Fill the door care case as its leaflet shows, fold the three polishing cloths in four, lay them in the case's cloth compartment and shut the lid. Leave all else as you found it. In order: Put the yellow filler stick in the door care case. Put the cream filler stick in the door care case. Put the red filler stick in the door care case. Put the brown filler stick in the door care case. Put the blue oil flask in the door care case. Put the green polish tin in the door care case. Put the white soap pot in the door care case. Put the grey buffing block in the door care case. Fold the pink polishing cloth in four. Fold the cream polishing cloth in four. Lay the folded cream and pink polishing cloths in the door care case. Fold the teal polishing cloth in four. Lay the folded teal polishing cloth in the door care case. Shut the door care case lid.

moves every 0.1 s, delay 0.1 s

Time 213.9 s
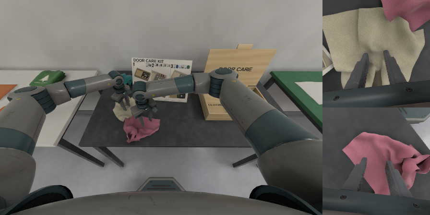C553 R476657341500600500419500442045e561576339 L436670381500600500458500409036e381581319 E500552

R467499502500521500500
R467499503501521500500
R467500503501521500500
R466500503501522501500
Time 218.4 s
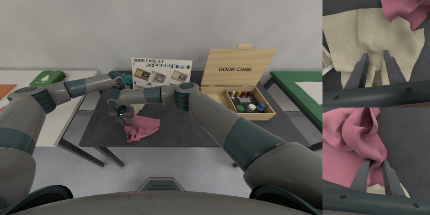C553 R445670344500600500400500500030e527586330 L436670381500600500458500409036e381581319 E500552

R502502499500501500493
hold
R501502499500500500493
R501503499
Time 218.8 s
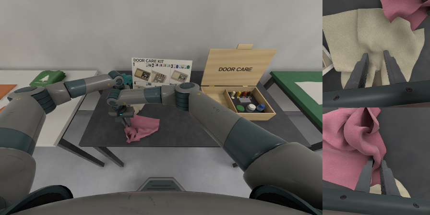C553 R445670344499600500400499500018e527586330 L436670381500600500458500409036e381581319 E500552

R501503499500500500493
R501503499500500500493
hold
R501502499
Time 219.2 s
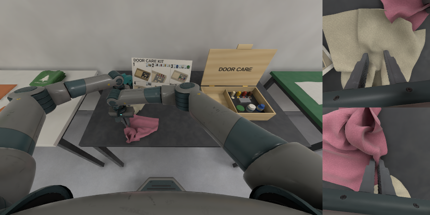C553 R445670344499600500400499500008e527586330 L436670381500600500458500409036e381581319 E500552

hold
R501503499
hold
hold
hold
R501502499
hold
R501503499
hold
hold
hold
R501502499
hold
R501503499
hold
hold
hold
R501502499
hold
R501503499
hold
hold
hold
hold
R501502499
hold
R501503499
hold
hold
hold
hold
R501502499
hold
R501503499
hold
hold
hold
hold
R501502499
hold
R501503499
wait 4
R501502499
hold
R501503499
hold
hold
L499506498
L499509498
L499511498
L499513498
hold
L499514498
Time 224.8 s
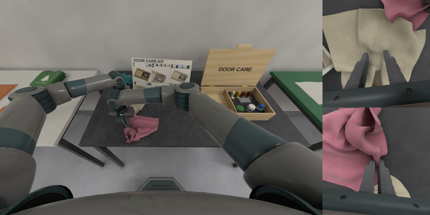C552 R444670344499600500400499500007e527587331 L436670381500600501458501409036e382582319 E500552

R501503500
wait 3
R501502499
hold
R501501497
R500500495499500499500
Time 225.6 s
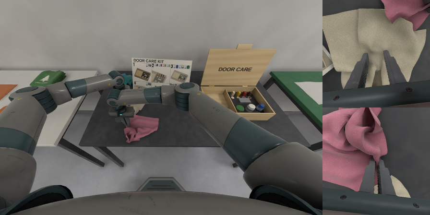C552 R445670344499600500400499500007e527587331 L436670382500600500458500409036e382582320 E500552

R500498493
R499497492
R499497491
R499498491
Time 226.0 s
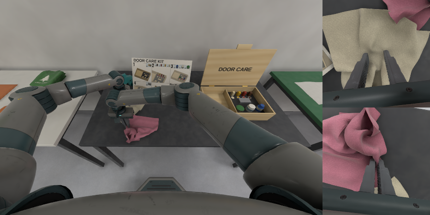C552 R444670342500600500400500500007e527586331 L436670382500600500458500409036e382582320 E500552

R499499491
R499499491
R499499491
R500499492
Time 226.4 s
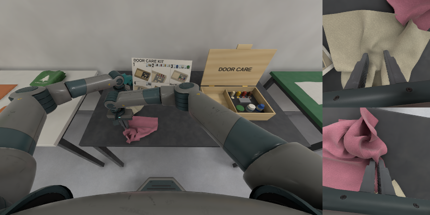C552 R444669339500600500400500500007e527586331 L436670382500600500458500409036e382582320 E500552

R500500494
hold
R500500498
hold
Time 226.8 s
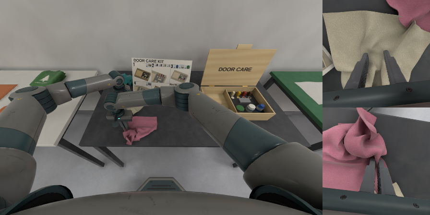C552 R444669337500600500400500500007e527587331 L436670382500600500458500409036e382582320 E500552

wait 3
R500500498
R500499497
R500499495
R500498494
R500498493
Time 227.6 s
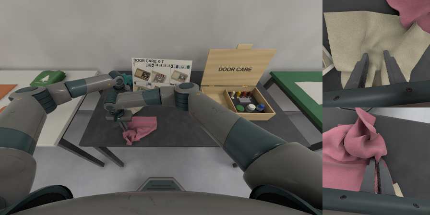C552 R444669336500600500400500500007e527587331 L436670382500600500458500409036e382582320 E500552

R500498492
R500499491
R500499490
R500498489
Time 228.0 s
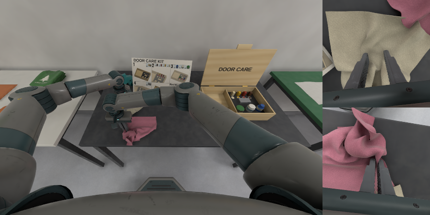C552 R443669335500600501400500500006e527586331 L436670381500600500458500409036e382582319 E500552

R500498488 L499513498
R500498488
R500498488
R500498488
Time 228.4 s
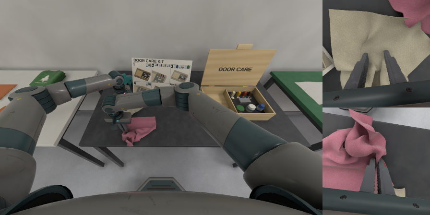C552 R443668333500600501400500500006e527586330 L436670381500600500458500409037e382582319 E500552

R500498491498500500495
R501499495 L498513499
R501500497499500500500
hold
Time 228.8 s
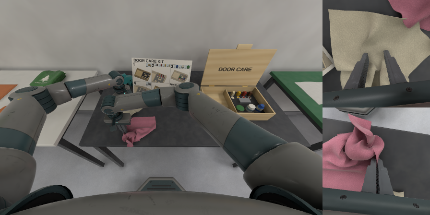C552 R443668331500600500400500500002e527586331 L436670381500600500458500409037e382582320 E500552

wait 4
R501500497
R501500496
R501499494
R500499493
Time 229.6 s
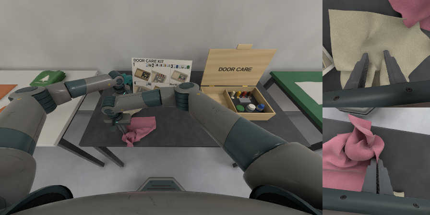C552 R443668331500600500400500500002e527586331 L436670381500600500458500409037e382582319 E500552

R500499492
R500499491
R501498491
R501498490
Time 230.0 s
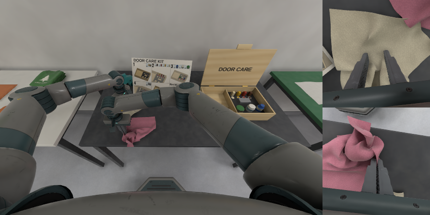C552 R443667330500600501400500500002e527586331 L436670381500600500458500409037e382582319 E500552

R501498489
R501499488
R501499487
R501498487
